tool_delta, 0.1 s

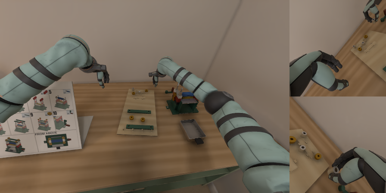R 90 363 588, 0 100 0, -14 0 99, 12, tips 13 26 104, 19 51 105, 6 50 105. L -187 261 414, 3 100 3, -4 3 -100, 30, tips 12 -18 105, 20 -61 105, 5 -61 105. Base. Camera 477, 3 63 78, 100 -4 0

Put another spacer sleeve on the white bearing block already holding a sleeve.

R478481456500500500488t501507498i500497499m500497499 L501500500500500500499t500499500i500500500m500500500 B500500500
